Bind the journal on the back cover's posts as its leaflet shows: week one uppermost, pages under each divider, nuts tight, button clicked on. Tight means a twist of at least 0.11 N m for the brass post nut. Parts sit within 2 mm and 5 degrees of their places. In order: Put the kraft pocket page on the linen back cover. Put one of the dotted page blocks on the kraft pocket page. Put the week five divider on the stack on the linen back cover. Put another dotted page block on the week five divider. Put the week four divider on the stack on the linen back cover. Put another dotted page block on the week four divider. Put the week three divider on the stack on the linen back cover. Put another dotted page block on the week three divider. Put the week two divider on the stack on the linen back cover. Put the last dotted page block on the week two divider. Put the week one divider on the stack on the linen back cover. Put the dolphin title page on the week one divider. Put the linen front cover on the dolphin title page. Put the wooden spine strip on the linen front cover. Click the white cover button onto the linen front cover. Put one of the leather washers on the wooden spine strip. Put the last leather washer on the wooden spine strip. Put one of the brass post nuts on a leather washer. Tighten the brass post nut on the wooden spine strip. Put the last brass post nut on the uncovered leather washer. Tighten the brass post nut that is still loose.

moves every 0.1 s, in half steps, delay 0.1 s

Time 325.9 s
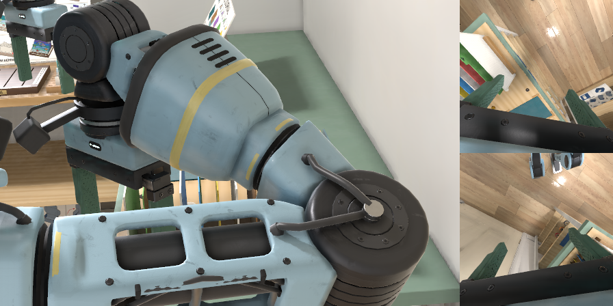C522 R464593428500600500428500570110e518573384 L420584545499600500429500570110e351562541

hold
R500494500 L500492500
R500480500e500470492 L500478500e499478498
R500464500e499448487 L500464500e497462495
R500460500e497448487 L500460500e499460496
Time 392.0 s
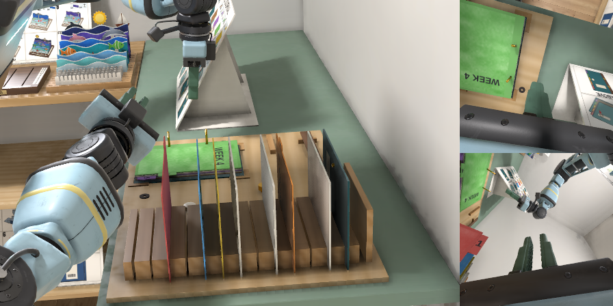C522 R458590546513490599426433503014e424603419 L473625643490600499496500600000e414565685

R540488434480484474500
R542498432477484476500e491470477
R544506433477486476500e499464479
R544514433477488476500
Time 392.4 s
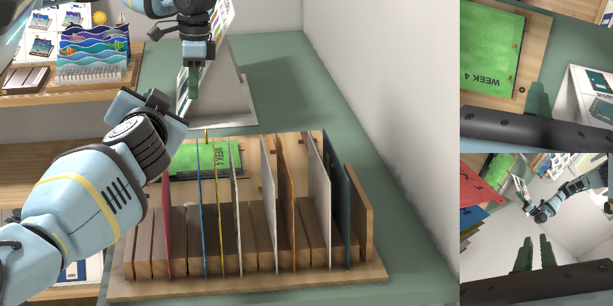C522 R467589531501505600414449503014e421597414 L473625643490600499496500600000e414565685

R544520433475488477500
R544524433473488477500
R546528433473490477500
R547532436475490477500
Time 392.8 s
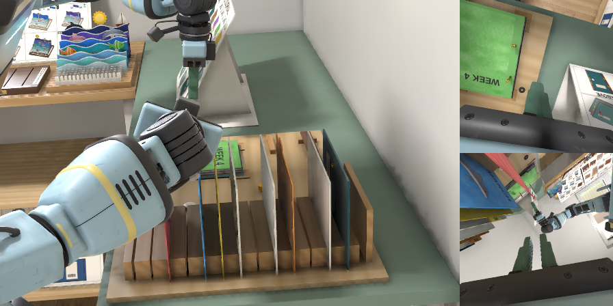C522 R477594516495524597406466504014e422591412 L473625643490600499496500600000e414565685

R546536440472490479500
R545538443472490479500e520482501
R542540447472490479500
R541542453472490479500
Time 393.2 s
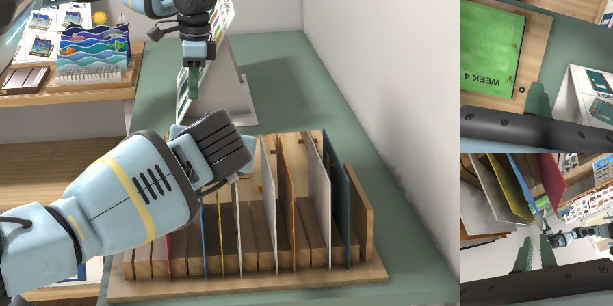C522 R488602503494544590401483501014e426588412 L473625643490600499496500600000e414565685

R538544462473490477500
R534548472473490477500
R523540481477494484500
R512518493487498493500
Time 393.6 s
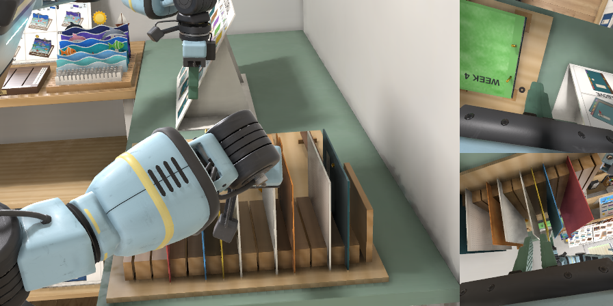C522 R495612497496560580400499496014e430588414 L473625643490600499496500600000e414565685

hold
hold
hold
R499508512
R498516524500500498500
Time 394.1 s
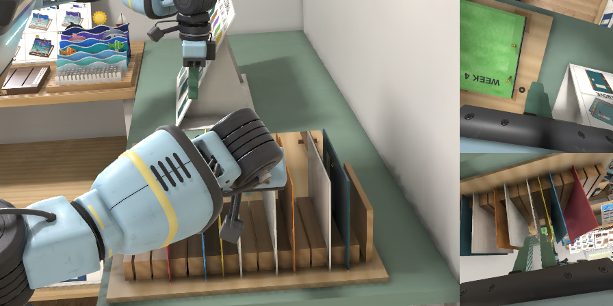C522 R495612497496562578400500496014e431589415 L473625643490600499496500600000e414565685

R497520528
R499522529
R499524529
R499522527
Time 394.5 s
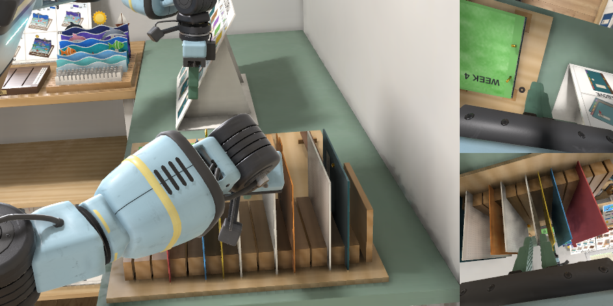C522 R495617503497562579400500495014e432592417 L473625643490600499496500600000e414565685

R498512516
hold
hold
R502500500500500500486
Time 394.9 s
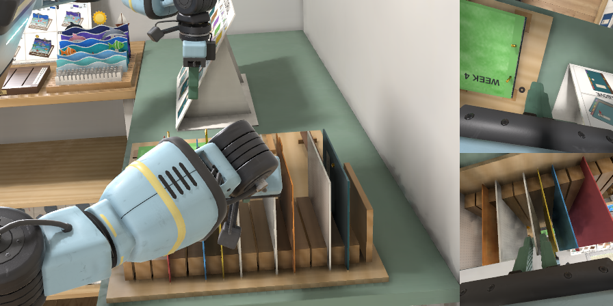C522 R494619506497562579400500495014e433593418 L473625643490600499496500600000e414565685

R502500500
hold
hold
hold
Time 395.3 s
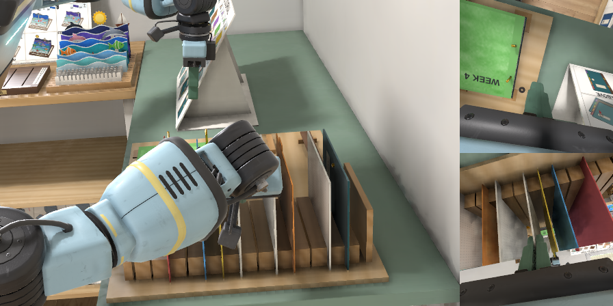C522 R494619506496562579400500495002e433593419 L473625643490600499496500600000e414565685

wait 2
R501466502502500500500
R500430506504500499500e508474492
R500410516516500500500
R499406529529500499500
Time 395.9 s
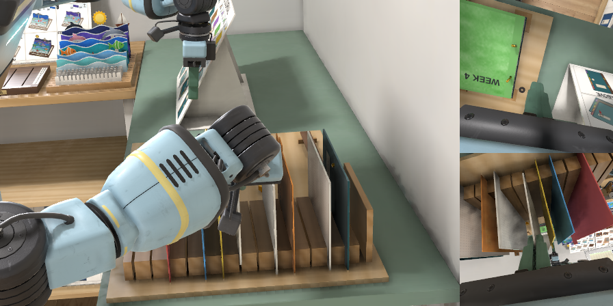C522 R495609507496560580400500495002e435589418 L473625643490600499496500600000e414565685

R499406537537500501500
R499408537539500502500
R499408537539500502500
R497412536539502502500e509514515
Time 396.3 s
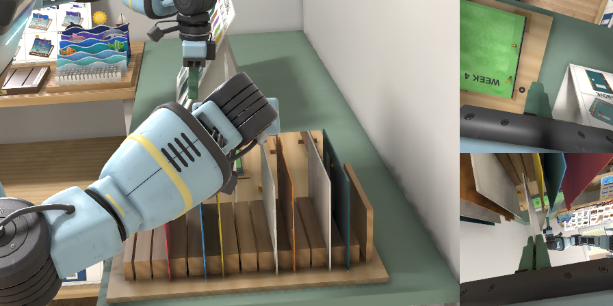C522 R494589514496536593400500495002e436592421 L473625643490600499496500600000e414565685

R488430538534504511500e500514508
R476452539530508520500
R465472541529510524500
R459488541527510525500
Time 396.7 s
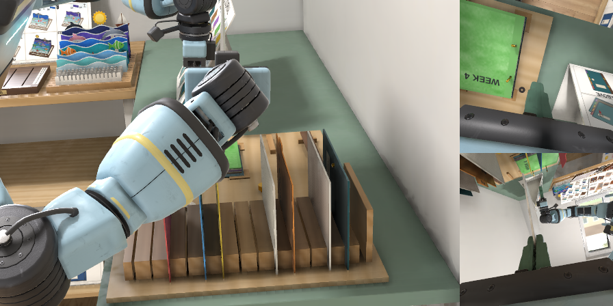C522 R490575523498512599401490499002e435596422 L473625643490600499496500600000e414565685

R454500544526510527500
R451510545524510527500
R449516547524510527500
R448520549524512527500e468534504
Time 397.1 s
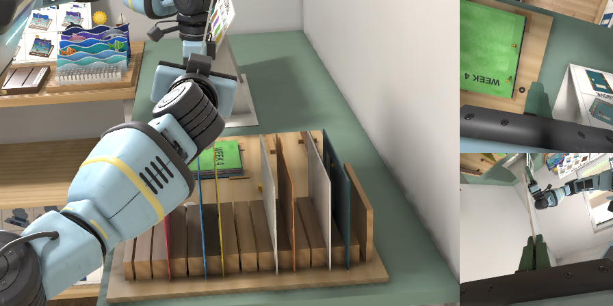C522 R480575533506494600405469504002e427604422 L473625643490600499496500600000e414565685

R448524551522514528500
R450526551522512528500
R451526554521514530500
R454530558519514530500
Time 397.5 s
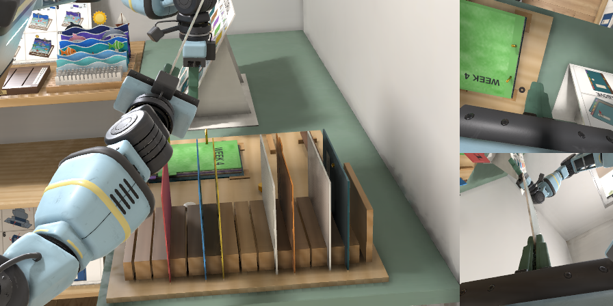C522 R469581544519480596415448506002e423610424 L473625643490600499496500600000e414565685

R456534559517516529500e533500523
R460540560515516531500e533516539
R468548560511516532500e517542556
R474556561510516534500
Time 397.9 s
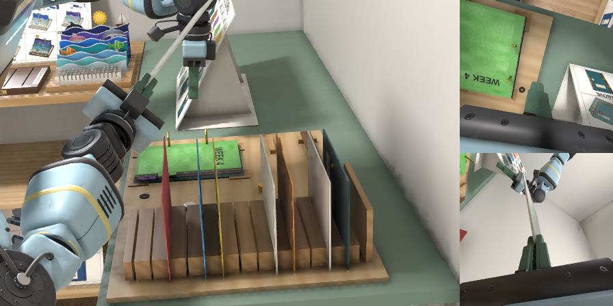C522 R459589557536475590430429508002e429614433 L473625643490600499496500600000e414565685

R478560561508518533500
R483564560508518533500
R489566561508516533500
R490566562508516533500
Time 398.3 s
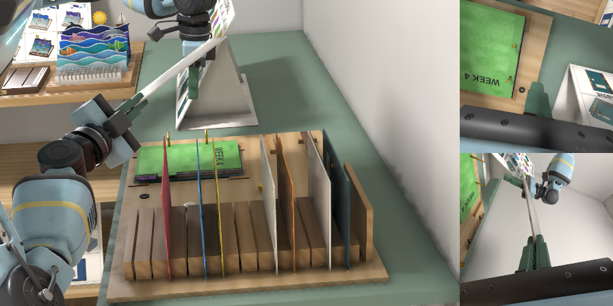C522 R454602570553481583451413511002e422629451 L473625643490600499496500600000e414565685

R491568560506518533500
R493568560506518533500
R495568559506516534500
R495566559506516534500
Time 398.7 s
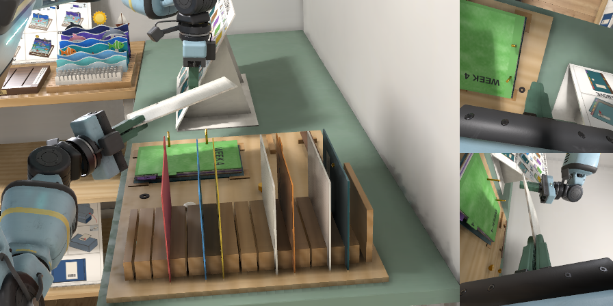C522 R452617584567492574476404511002e410638469 L473625643490600499496500600000e414565685

R496562557506518534500
R495556550504516532500
R496534532501508519500
hold
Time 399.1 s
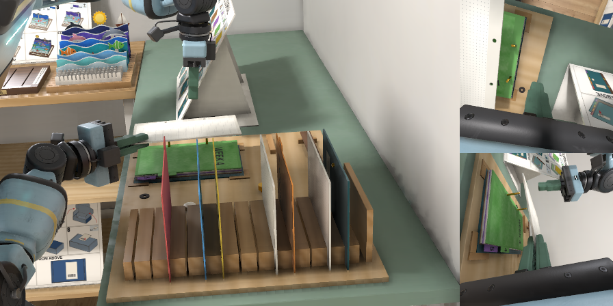C522 R451629595575507565502400510002e401641484 L473625643490600499496500600000e414565685

R500500498500500500500
R500500498
hold
R500500502
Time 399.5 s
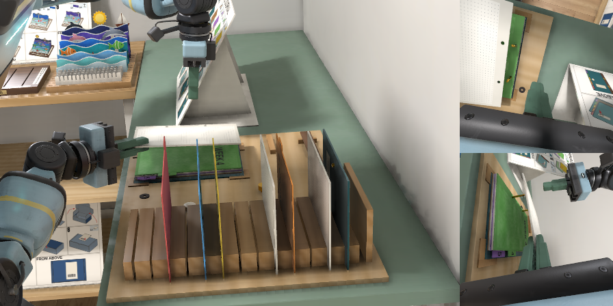C522 R451630596575508565502401510002e401641484 L473625643490600499496500600000e414565685

R498504514
R500508525498502500500
R499510518
R498512508
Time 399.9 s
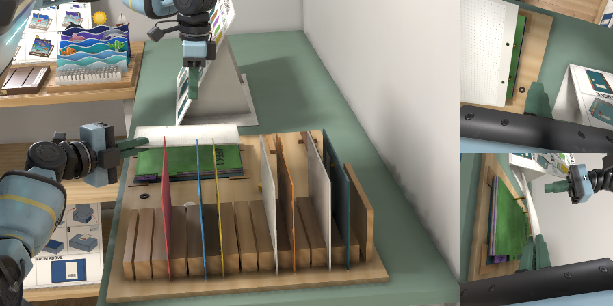C522 R451631599576509564502401511002e400641488 L473625643490600499496500600000e414565685

R500512500
R500512500
R500514500496500499500
R500518500492500498500
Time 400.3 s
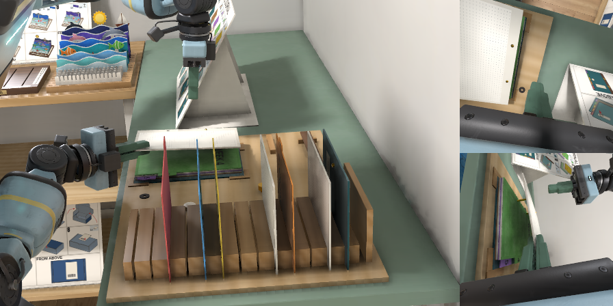C522 R451634599576509564502401511002e399641488 L473625643490600499496500600000e414565685

R500518500492500498500
R500516502492500498500
R500510502
R500504500498500500500
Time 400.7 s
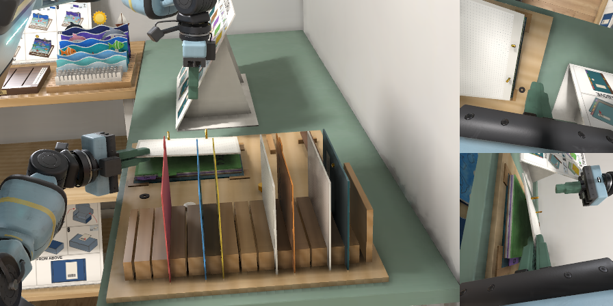C522 R451637600576512564501401517002e400641488 L473625643490600499496500600000e414565685

R500500500
hold
R500500500500500500526
R500500500
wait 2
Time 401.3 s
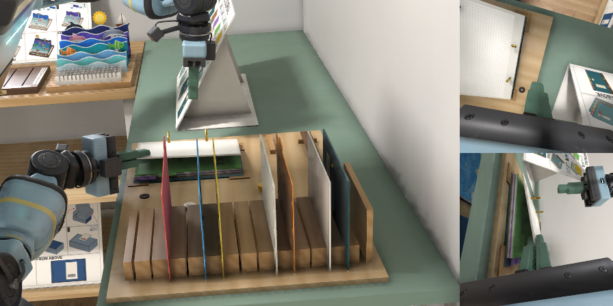C522 R451638600576512564501402518002e400641488 L473625643490600499496500600000e414565685

hold
hold
hold
hold
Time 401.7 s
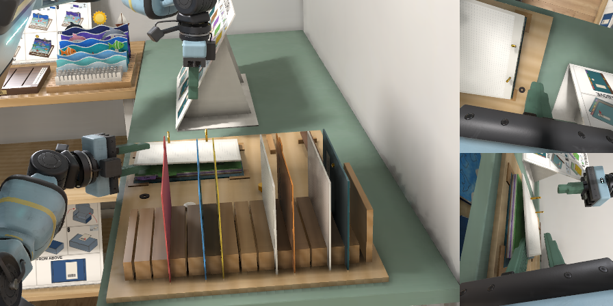C522 R451638600576512564501402518028e400641488 L473625643490600499496500600000e414565685

R499500496
R485500478
R472498456500498500500
R469490445500494494500e496502435
R476480442499490487500
